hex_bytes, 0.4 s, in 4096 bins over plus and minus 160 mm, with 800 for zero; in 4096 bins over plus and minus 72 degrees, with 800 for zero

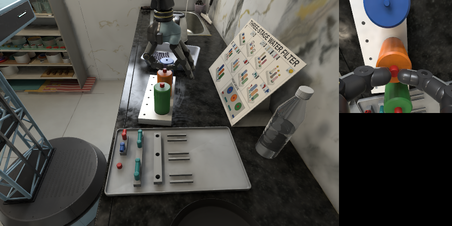R -4 363 624, 4 100 -1, 98 -4 -21, 8, tips 0 -18 158, 30 100 173, 0 13 160, -30 102 174. Base. Camera 516, 2 69 72, 100 -3 0

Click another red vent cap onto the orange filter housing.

7FF7FB846800800800FFF80084D7D98007BA82580078E7B98007AE825800800800
